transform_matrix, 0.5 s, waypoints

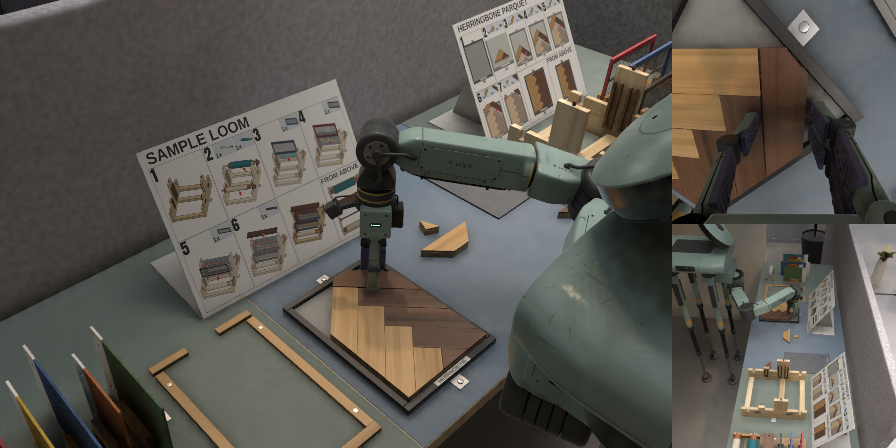R 636 -104 860, -9 9 -99, 70 -70 -13, 53. Base. Camera 16 565 1677, 58 -54 -62, -68 -73 0
matrix: 0.711 0.698 -0.091 0.636 0.704 -0.705 0.090 -0.104 -0.002 -0.128 -0.992 0.860; gripper: 0.053
base: 0.000 0.000 0.000

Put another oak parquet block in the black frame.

matrix: 0.711 0.698 -0.091 0.632 0.703 -0.705 0.090 -0.100 -0.002 -0.128 -0.992 0.862
